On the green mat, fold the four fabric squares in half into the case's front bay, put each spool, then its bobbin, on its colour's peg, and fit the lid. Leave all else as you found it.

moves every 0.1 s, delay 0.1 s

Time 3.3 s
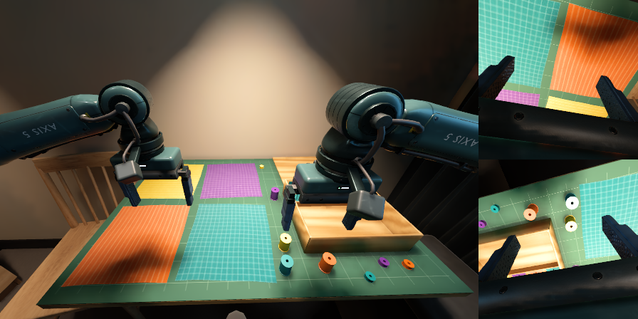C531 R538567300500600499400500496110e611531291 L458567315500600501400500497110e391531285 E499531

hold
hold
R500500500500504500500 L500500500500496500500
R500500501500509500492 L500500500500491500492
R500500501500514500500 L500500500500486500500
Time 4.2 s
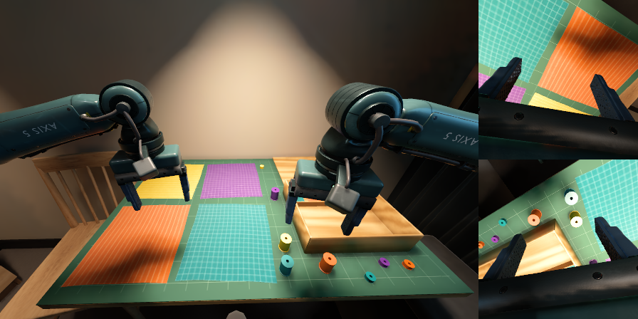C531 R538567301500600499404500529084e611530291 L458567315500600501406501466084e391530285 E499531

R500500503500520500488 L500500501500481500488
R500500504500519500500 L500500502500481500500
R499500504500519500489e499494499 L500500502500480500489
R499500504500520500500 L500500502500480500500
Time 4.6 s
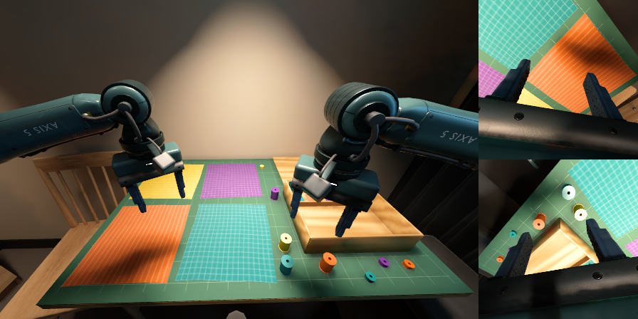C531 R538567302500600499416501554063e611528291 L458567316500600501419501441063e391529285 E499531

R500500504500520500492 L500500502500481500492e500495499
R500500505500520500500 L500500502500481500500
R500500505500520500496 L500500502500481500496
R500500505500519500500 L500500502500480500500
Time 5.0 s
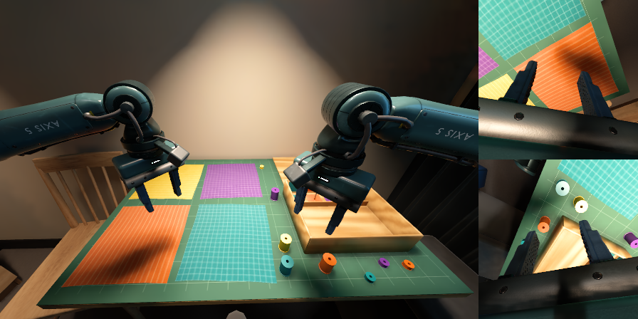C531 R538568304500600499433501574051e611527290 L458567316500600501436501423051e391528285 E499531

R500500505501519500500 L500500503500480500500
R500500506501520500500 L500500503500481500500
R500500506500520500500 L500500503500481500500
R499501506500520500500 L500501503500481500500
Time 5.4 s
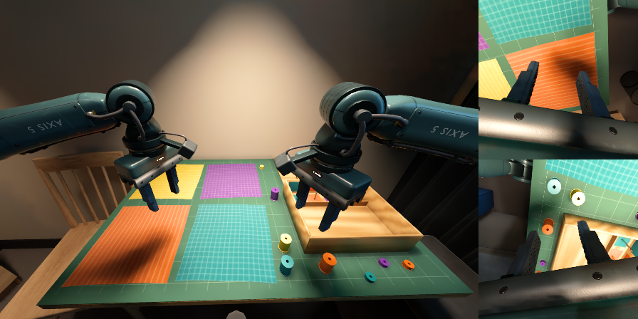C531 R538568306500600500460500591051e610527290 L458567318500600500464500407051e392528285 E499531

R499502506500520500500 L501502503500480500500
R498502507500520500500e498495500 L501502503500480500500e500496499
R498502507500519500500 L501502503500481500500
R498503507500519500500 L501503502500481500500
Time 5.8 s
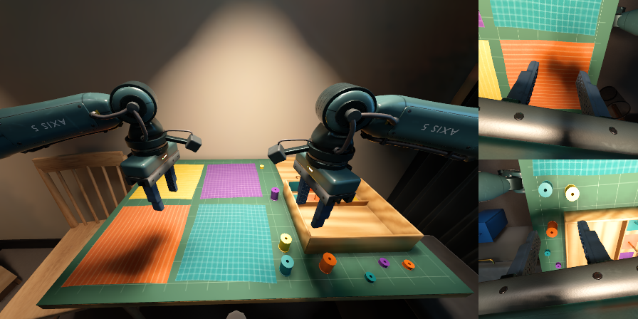C531 R537568309500600500484500599051e610525291 L459568319500600500488500401051e392527285 E499531

R497505507500520500500 L502505503500481500500
R496506507500520500500 L502506503500480500500
R496506506500520500500 L502506503500480500500
R496506506500520500500 L502506503500481500500
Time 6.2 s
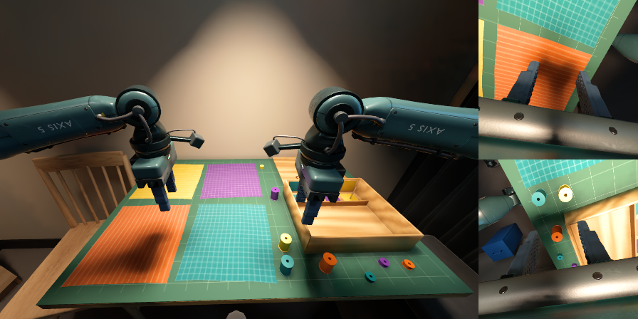C531 R536570312500600499516501599051e608525292 L459570320500600500520500402051e393526286 E499531

R496507507500520500500 L503506503500481500500
R495507507500519500500 L503507503500481500500
R494508507500519500500 L503508503500480500500
R494508507501520500500e495497503 L503509503500480500500
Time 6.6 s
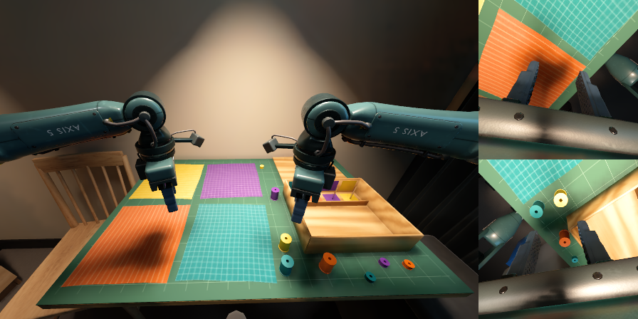C531 R534573315500600499543501590051e606525294 L460573321500600500546500411051e394527287 E499531

R494509507501520500500 L503509503500481500500e503498502
R494509507500520500500 L504509503500481500500
R494509506500519500500 L504508503500481500500
R494510506500519500500 L504510503500481500500
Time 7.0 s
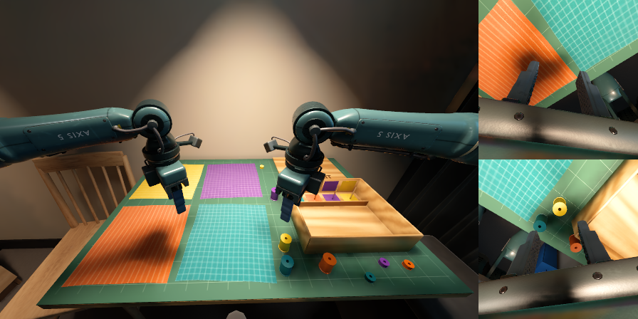C531 R532577317500600499565500576051e604525295 L462576323500600500567500425051e395527288 E499531

R494510506500520500500 L504510503500480500500
R494510506500520500500 L503510503500480501500
R494510506500520500500 L503510503500481501500
R493511506500520500500 L504510503501481500500
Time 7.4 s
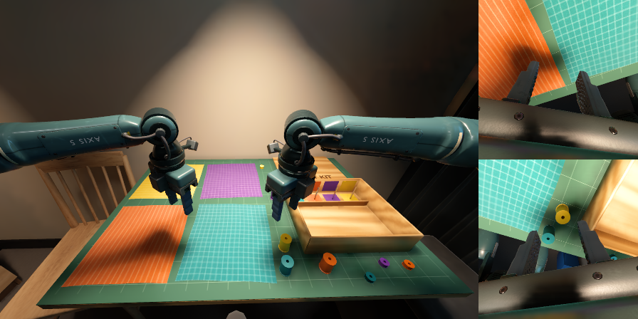C531 R529581320500600499585500552051e600526298 L463581324500600500587500450051e396528289 E499531

R493511506501520500500 L504511503501480500500
R493511505501519500500 L504511502500480500500
R493511505500519501500 L504511502500481500500
R493511505500520501500 L504511502500481500500e504500503
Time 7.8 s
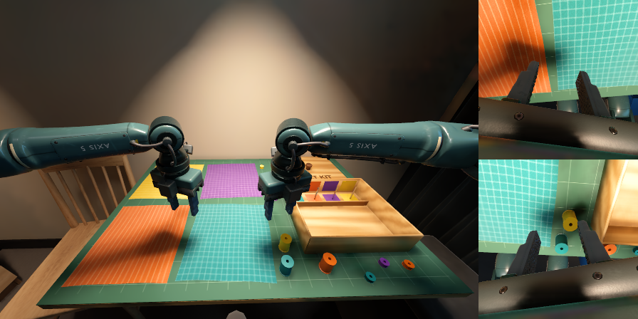C531 R526586322500600500597500526051e597527300 L465585325500600500597500476051e398529291 E499531

R494511505500520500500 L504511502500481500500
R494511504500520500500e492499504 L504510502500480500500
R494511504500520500500 L503510502500480500500
R494510504500520500500 L504510502500480500500
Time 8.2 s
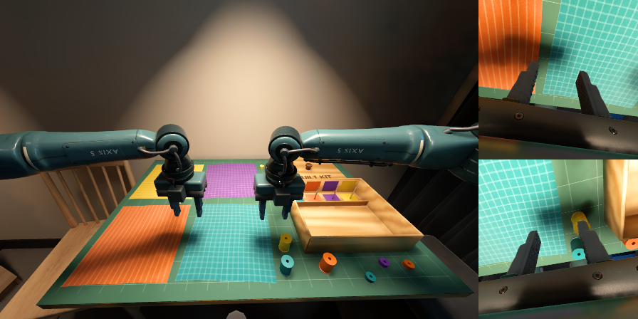C531 R523590324500600500600500497051e595527302 L467590326500600500600500505051e399530292 E499531

R494511503500519500500 L504511501500481500500
R494511502500519500500 L503511501500481500500
R495510502500520500500 L503510501500481500500
R495509502500520500500 L503510501500480500500
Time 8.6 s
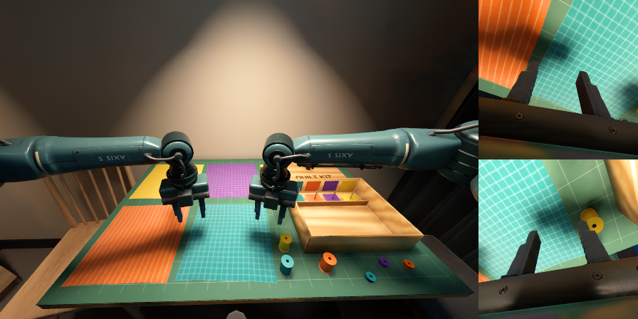C531 R521595325500600500595500469051e592529303 L468594327500600500595500532051e401531293 E499531

R495510502500520500500 L503510501500480500500
R495510501500520500500 L502509501500480500500
R496509501500520500500 L503509500500481500500e503500502
R497509500501519500500 L503509500500481501500e503498502
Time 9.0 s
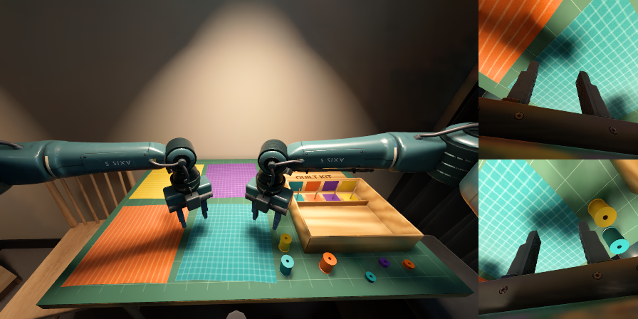C531 R519598326500600499584500446051e590530304 L469598327500600500584500555051e401532294 E499531

R497509500501520500500 L502508500500481501500
R497508500500520500500 L501508500500480500500
R497507500500520500500 L501508500500480500500
R498507500500520500500 L501507500500481500500
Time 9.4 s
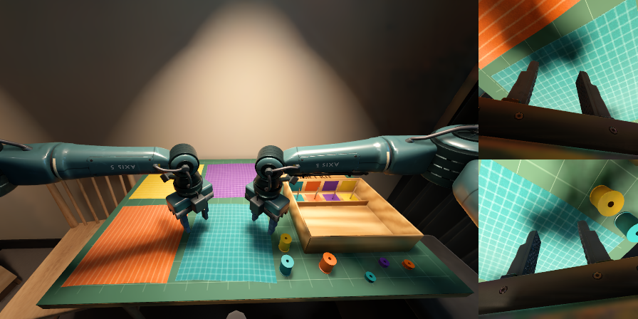C531 R518602326500600500563500422051e588531305 L470602327500600500562500578051e403533295 E499531

R499507500500519500500e498500501 L501506500500481500500
R499506500500519500500e497499501 L501506500500480500500
R499505500500520500500e500499500 L501505500500480500500
R500504500500520501500 L500505499500481501500
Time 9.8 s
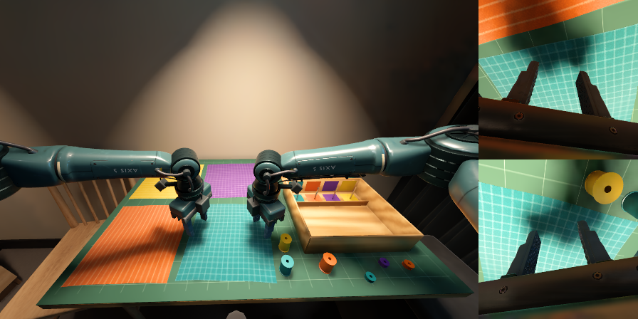C531 R517605326500600500542500409051e587531306 L470604327500600500541500591051e403534296 E499531

R500504500500520500500 L500504499500481501500
R500504500500520500500 L500503500500481500500
R500503500500519500500 L500502500500481500500
R500502500500516500500 L499502500500484500500
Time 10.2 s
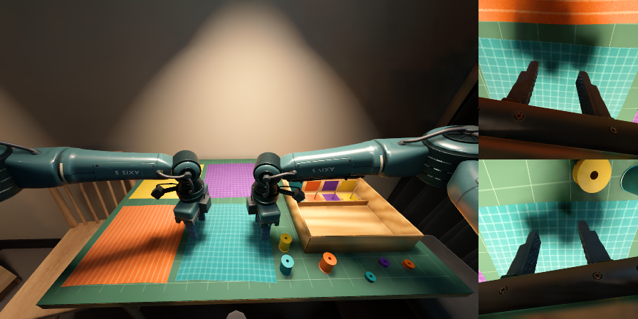C531 R517606326500600500510500401051e587532306 L470605327500600500511500599051e404534296 E499531

R500501500500511500500 L500501500500489500500
R500500500500506500500 L500501500500494500500
hold
L500500500
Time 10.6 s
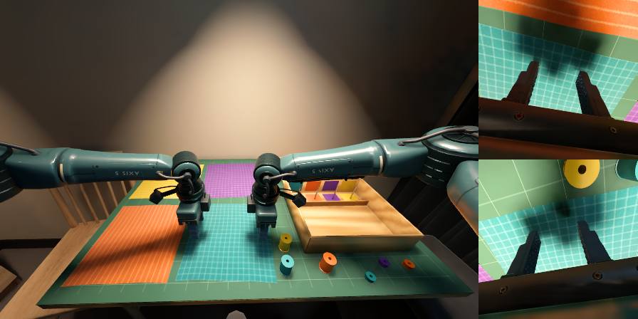C531 R517606326500600500500500400051e587532306 L470606327500600500500500600051e403534296 E499531

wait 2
R500501500 L500501500
R500503500 L500502500
R500505500 L500505500
R500507500 L501507500
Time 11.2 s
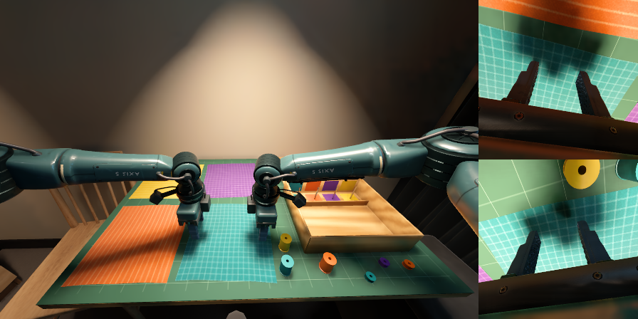C531 R517607326500600500500500400051e587532306 L470607327500600500500500600051e404535296 E499531

R500508500 L501508500
R500509500 L500508500
R500509500 L500509500
R499510500 L500510500
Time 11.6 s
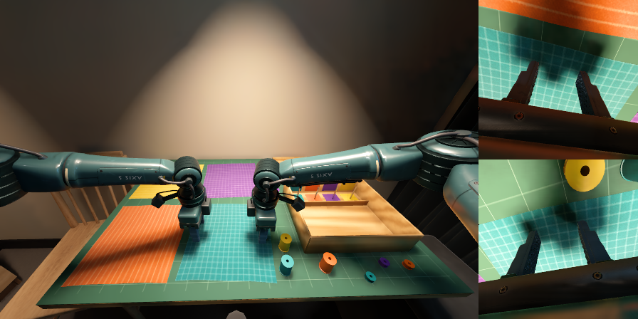C531 R517611326500600500500500400051e587534307 L470610327500600500500500600051e404537296 E499531

R499509500 L500509500
R500508500 L500507500
R500505500 L500505500
R501505500500500500497 L500504500
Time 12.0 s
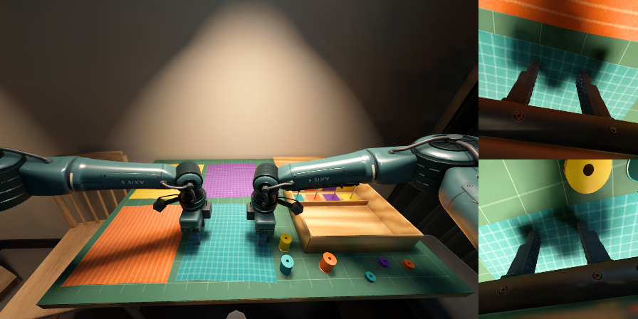C531 R517613326500600500500500400051e586536307 L470613327500600500500500600051e404538297 E499531

R501505500500500500496
R500505500500500500490
R500505500500500500503
L500503500499500500497
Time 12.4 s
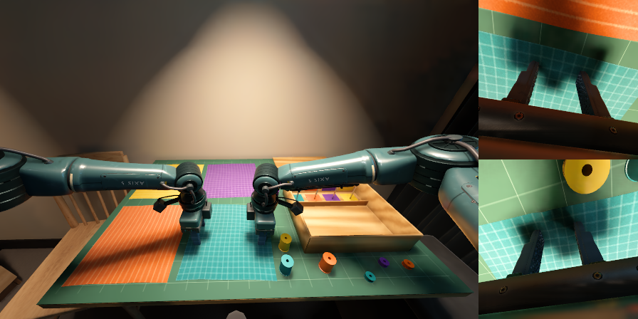C531 R517613326500600500500500400041e586536307 L470613327500600501500499600051e404538297 E499531

R501505501
hold
hold
R501505498500500500494 L500503499499500500496
R501504498500500500490 L500503499499500500490
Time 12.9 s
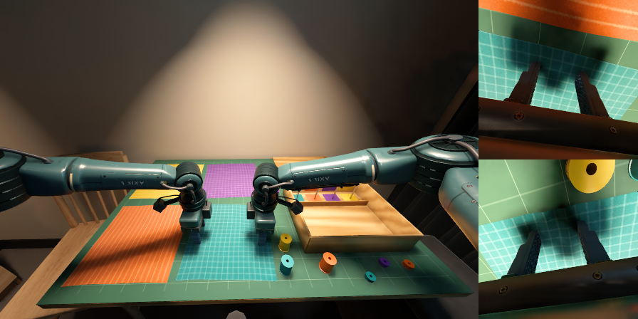C531 R517613326500600500500500400050e586536307 L470613327500600501500499600045e404538297 E499531

hold
R501504501500500500491 L500503499499500500493
hold
hold
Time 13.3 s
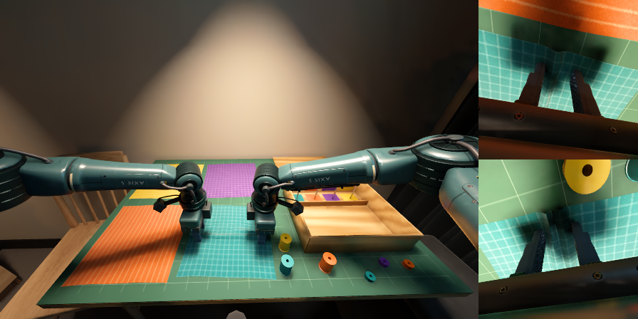C531 R517613326500600500500500400032e586536307 L470613327500600501500499600032e404538297 E499531

R501503500
R501503500500500499494 L500503500499500500494
hold
hold
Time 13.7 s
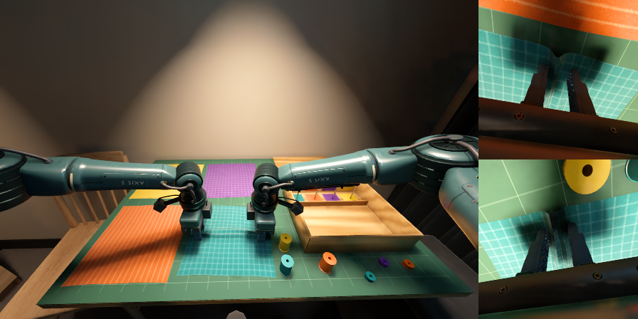C531 R517613326500600500500500400027e586536307 L471613327500600500500500600026e404538297 E499531

hold
R500503501500500500493 L499504500500500500494
hold
hold
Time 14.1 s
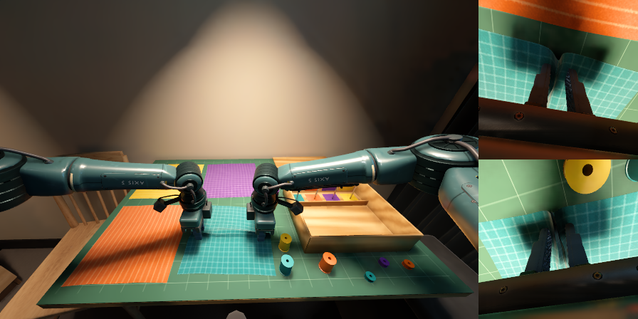C531 R517613326500600500500500400020e586536307 L470613327500600500500500600021e404538297 E499531

hold
R501503500500500500494 L499504500499500501493
hold
L499504501500500500500
hold
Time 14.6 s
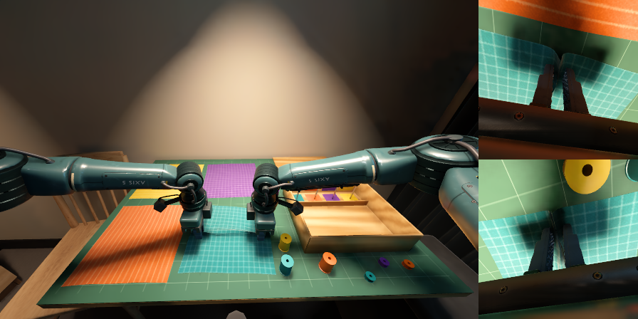C531 R517613326500600500500500400014e586536307 L470613327500600500500500600014e404538297 E499531

R501503501500500500493 L499504500500500500493
R501503501500500500493 L499504500500500500493
hold
R501503500500500500495 L500503500500500500495
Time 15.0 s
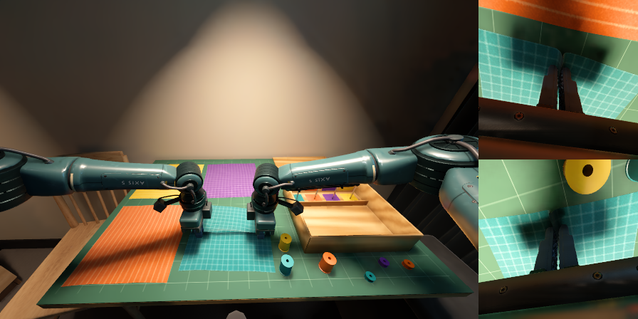C531 R517613326500600500500500400005e586536307 L470613327500600500500500600005e404538297 E499531

hold
hold
hold
hold
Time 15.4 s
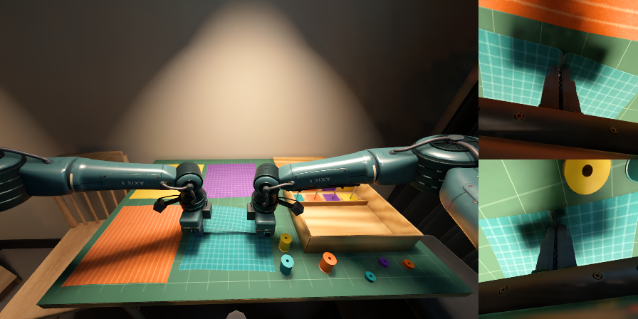C531 R517613326499600500500500400002e587536307 L471613327500600500500500600002e404538297 E499531

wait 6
L499502501499500500510
L499500501499500500521
L500497502
L500495503e501494500
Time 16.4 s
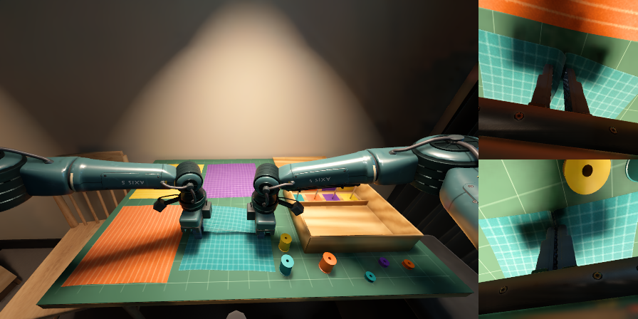C531 R517613326499600500500500400002e587536307 L470613327500600500500500600021e404538297 E499531

L500496504
L500498505
L501500505
L501501505
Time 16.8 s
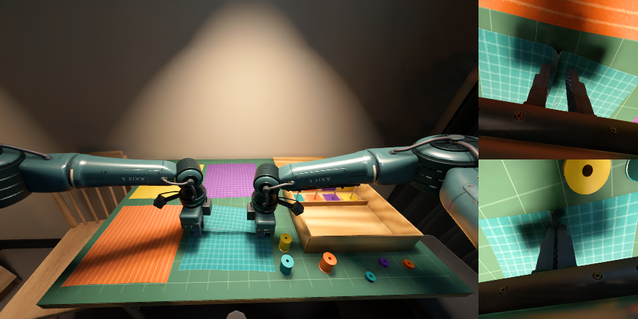C531 R517613326499600500500500400002e587536307 L470611329500600500500500600023e405537297 E499531

L500503503
L500504501
L500505500
L500505500
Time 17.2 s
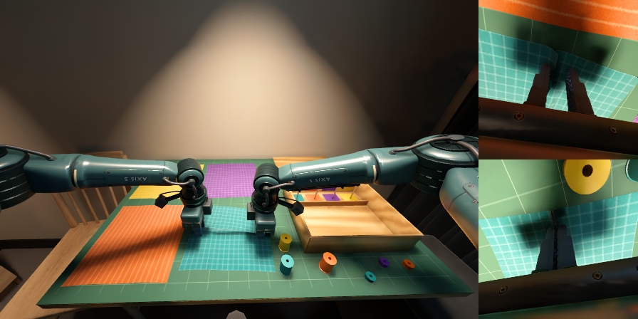C531 R517613326499600500500500400002e587536307 L470612330500600499500501600023e405537298 E499531

L500505500
L500505500
L500506500
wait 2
L500506499500500500495
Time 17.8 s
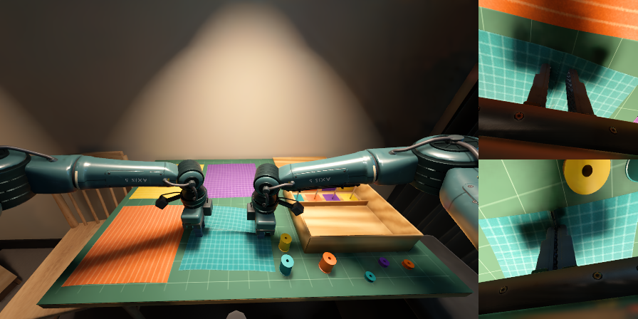C531 R517613326499600500500500400002e587536307 L470613330500600500500500600023e405538298 E499531

L500506498500500500490
L499506498
L499506498499500500493
L499506497499500500494
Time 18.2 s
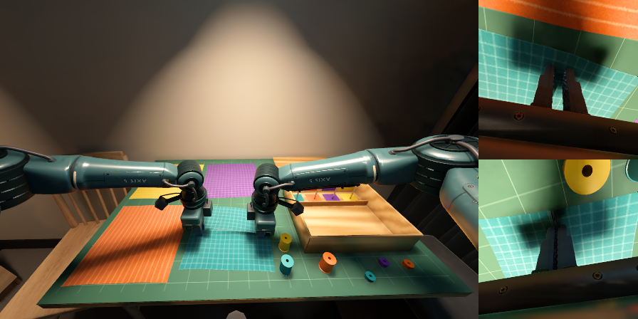C531 R517613326499600500500500400002e587536307 L471613329500600500500500600010e405538298 E499531

L499506496
L499506495500500501495
L499506495
hold
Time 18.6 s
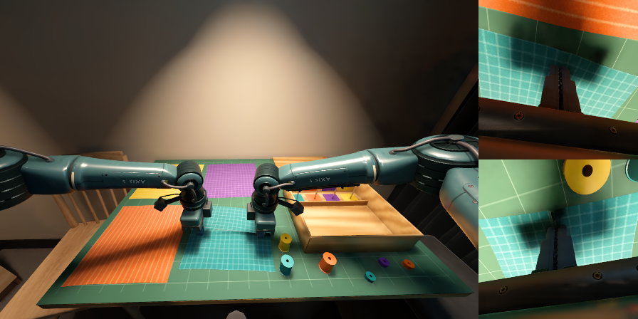C531 R517613326499600500500500400002e587536307 L471613328500600501500499600000e405538297 E499531

hold
hold
L499502497
L499498498499500500534
L499496500498500500500
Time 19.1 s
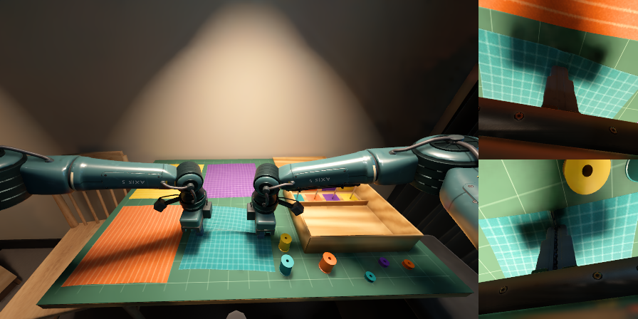C531 R517613326499600500500500400002e587536307 L470613327500600501500499600000e405537297 E499531

L500494503498500500500
L500495504498500500500
L500497505498500500500
L500499505498500500500
